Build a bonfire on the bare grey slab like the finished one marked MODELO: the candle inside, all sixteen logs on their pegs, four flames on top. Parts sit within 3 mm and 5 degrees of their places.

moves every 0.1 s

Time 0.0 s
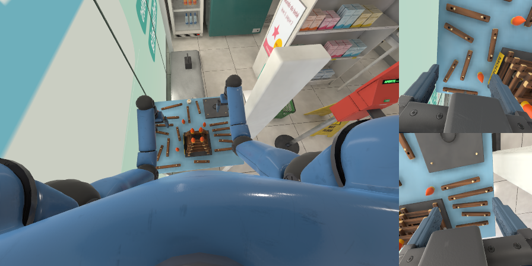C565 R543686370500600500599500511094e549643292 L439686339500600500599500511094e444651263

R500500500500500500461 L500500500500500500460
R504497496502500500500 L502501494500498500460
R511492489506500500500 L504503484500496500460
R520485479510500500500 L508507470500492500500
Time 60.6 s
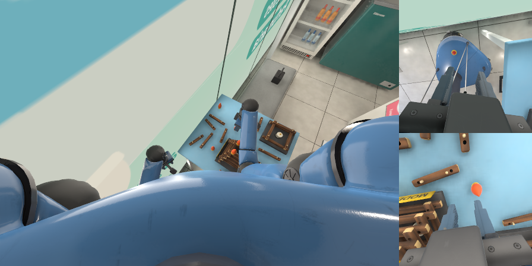C565 R563697343500600500556500583033e555653265 L454700284500600500581500559042e440649206

B500500489
B501500477
B502499465
B502499454
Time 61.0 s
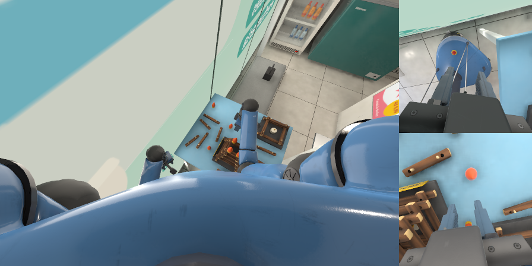C565 R563697343500600500556500583033e554653266 L454700285500600500581500559042e441649205

B502499445
B502499438
B502498432
B502498427
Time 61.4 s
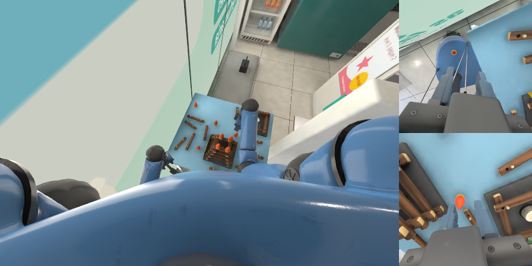C565 R563697343500600500556500583033e554653266 L454700284500600500581500559042e441649204

B502498425
B503498426
B503499428
B502499432
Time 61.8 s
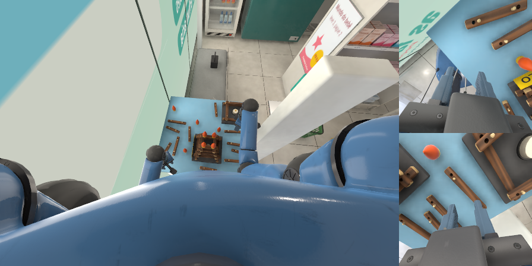C565 R563697343500600500556500583033e553653266 L454700284500600500581500559042e440649204

B502499439
B502499447
B501499456
B501499467
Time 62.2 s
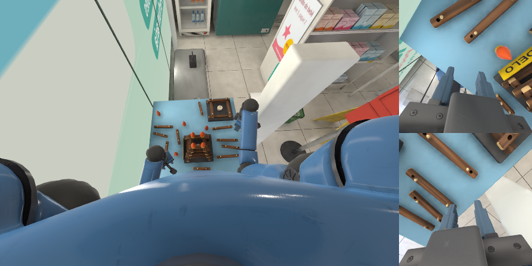C565 R563697343500600500556500583033e554653265 L454700284500600500581500559042e440649205

B501499479
B500500491
hold
hold
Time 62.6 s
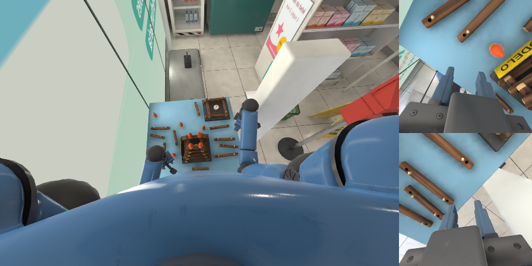C565 R563697343500600500556500583033e555653265 L454700284500600500581500559042e440649206

hold
hold
hold
R496503491500495500500
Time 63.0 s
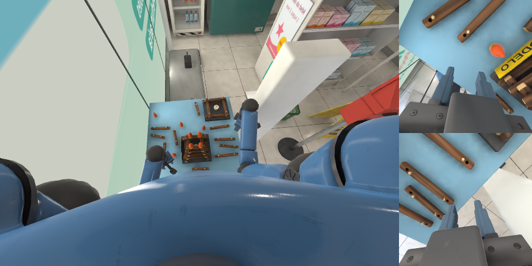C565 R563697343500600500555500583033e555653265 L454700284500600500581500559042e440649206

R491505480500490500500
R485508467500484500500
R480511456500478500500
R478514450500475500500
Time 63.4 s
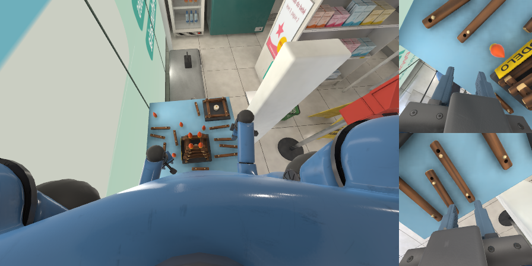C565 R556702327500600500530500595033e553654250 L454700284500600500581500559042e440649206

R478514450500475500500
R479513453500476500500
R481512458500478501500
R486509469500484501500
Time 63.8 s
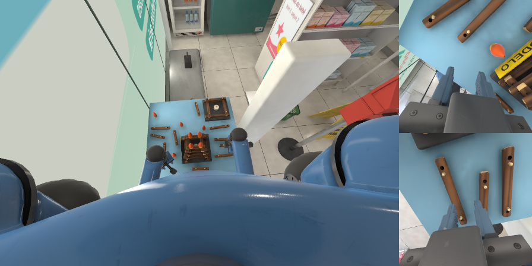C565 R547707307500600500495500600033e555652229 L454700284500600500581500559042e440649206

R491506480500490500500
R496503490499495500500
hold
hold
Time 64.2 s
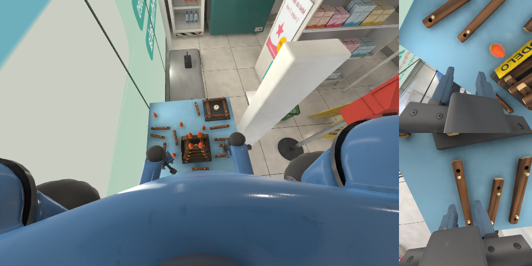C565 R545709303500600500488500599033e556651224 L454700284500600500581500559042e440649206

R500500500
R500501500
R500508499
R500516499
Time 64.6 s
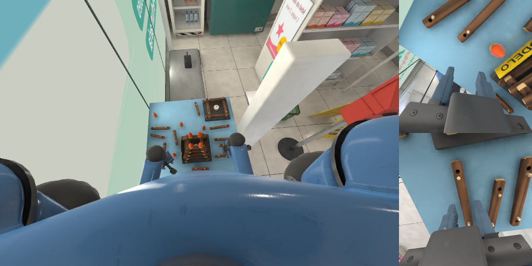C565 R545711303500600500488500599033e556651224 L454700284500600500581500559042e440649206

R500519498
R500517499
R500511500
R500505500501500500467
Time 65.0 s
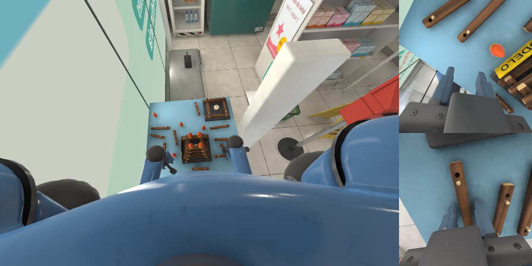C565 R545717303500600500488500599033e556651224 L454700284500600500581500559042e440649206

hold
hold
hold
hold
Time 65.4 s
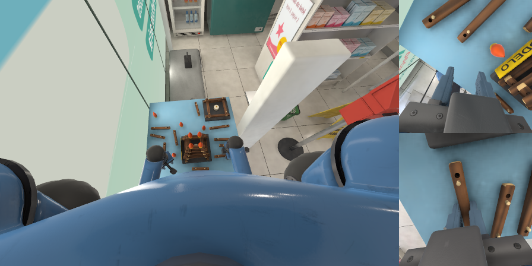C565 R545718303500600500488500599017e556651224 L454700284500600500581500559042e440649206

hold
R500498500
R500490500
R500480502
R499468512
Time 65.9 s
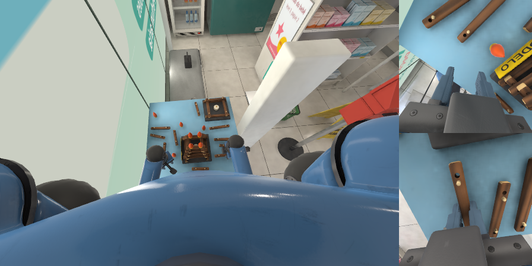C565 R545713303500600500488500599017e556651224 L454700284500600500581500559042e440649206

R497461524
R494470538499501500500
R492484550
R492493556
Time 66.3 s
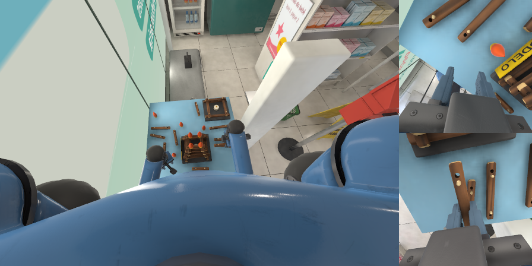C565 R543701319500600500489500599017e554654241 L454700285500600500581500559042e440649206

R492497556
R492499556
R492499556
R492498555501501500500
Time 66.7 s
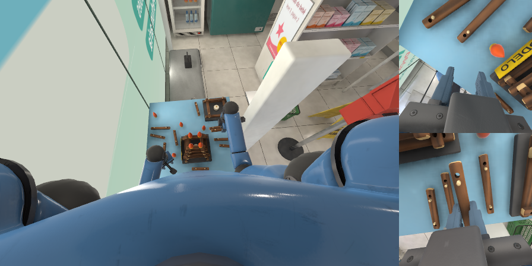C565 R539700344500600499489501599017e550653266 L454700284500600500581500559042e440649206

R492498554
R492501552
R493503547
R495503534
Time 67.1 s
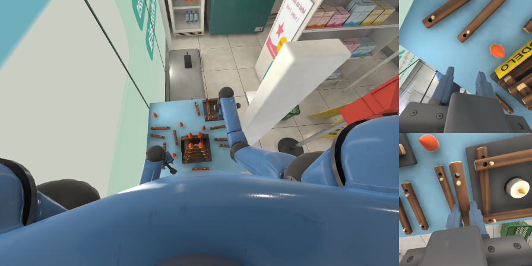C565 R536701367500600499490501600017e547645288 L454700284500600500581500559042e440649206

R497501521
R499500509
R500500502
hold
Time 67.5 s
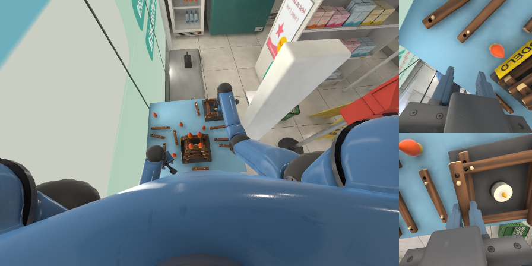C565 R535701373500600500490500600017e546642294 L454700284500600500581500559042e440649206

hold
R499501507
R498503513
R498504513
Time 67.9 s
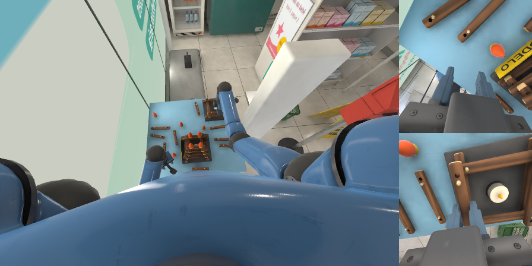C565 R535702376500600500490500600017e546640297 L454700284500600500581500559042e440649206

R498504509
R499504505
R500504501
R500505499
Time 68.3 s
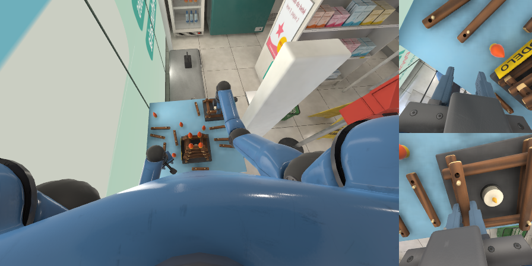C565 R534704378500600500490500600017e546638299 L454700284500600500581500559042e440649206

R500505499
R500505499
R500506500
hold
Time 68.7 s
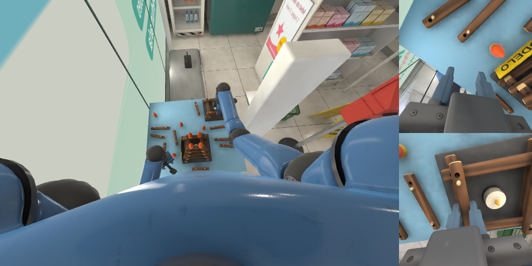C565 R534706378500600500490500600017e546638300 L454700284500600500581500559042e440649206

R500501500
hold
hold
R500501499500500500516
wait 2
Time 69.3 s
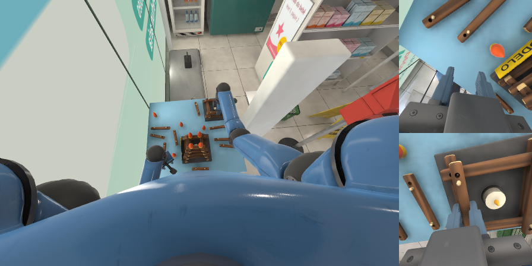C565 R534706378500600500490500600017e546638299 L454700284500600500581500559042e440649206

hold
hold
hold
R500493500
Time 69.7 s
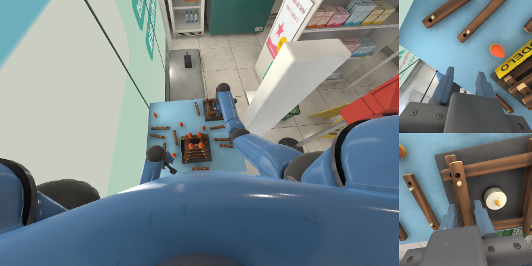C565 R534707378500600500490500600033e546638299 L454700284500600500581500559042e440649206

R500482500
R501478489
R503483470500498500500
R505498457500497500500
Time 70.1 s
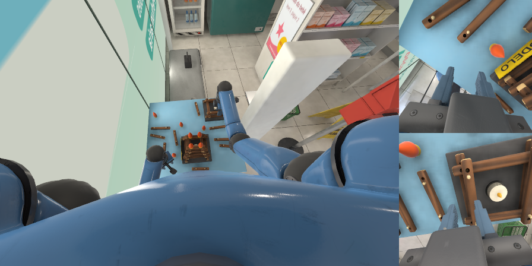C565 R535699372500600500489500599033e547643292 L454700284500600500581500559042e440649206

R505517454500497500500
R504525461499497500500
R503522473499498500500
R501514485
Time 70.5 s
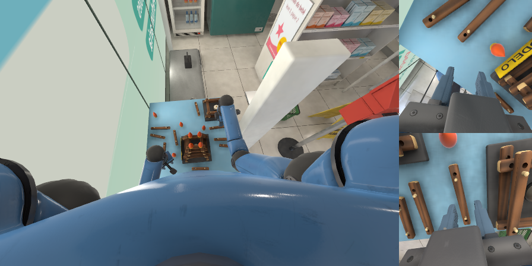C565 R537707356500600500485500599033e549650277 L454700285500600500581500559042e440649206

R500505495500499500500
hold
hold
hold
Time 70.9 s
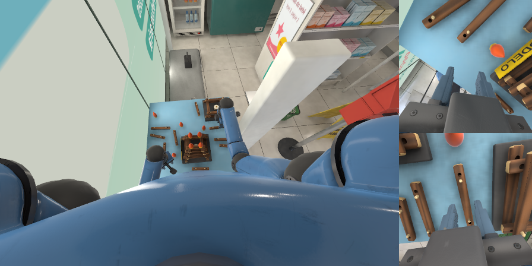C565 R537708354500600500484500599033e549650275 L454700284500600500581500559042e440649206

R500509499
R500517500
R500519500
R500517500
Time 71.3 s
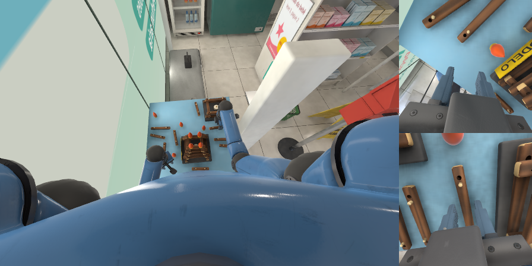C565 R537715354500600500484500599033e549650275 L454700284500600500581500559042e440649206

R500511500
R500505500500500500467
hold
hold
